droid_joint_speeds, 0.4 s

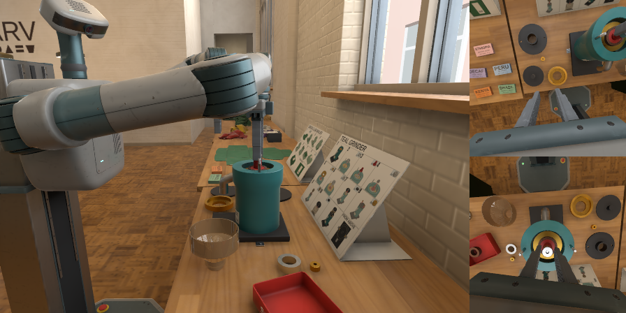R joints 99 15 -83 95 99 -99 -86, 572 8 247, 0 0 -100, 21 98 0, 34. L joints 125 52 -103 128 -64 89 -106, 437 244 291, 0 -1 -100, 1 -100 1, 40. Torso joints 604. Base. Camera 508 -823 449, -1 97 -24, 100 0 -2

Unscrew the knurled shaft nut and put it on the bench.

[0.08, 0.00, -0.12, 0.00, 0.07, 0.09, 2.06, 0.74, 0.00, 0.00, 0.00, 0.00, 0.00, 0.00, 0.00, 0.69, 0.002, 0.000, 0.000, 0.000]
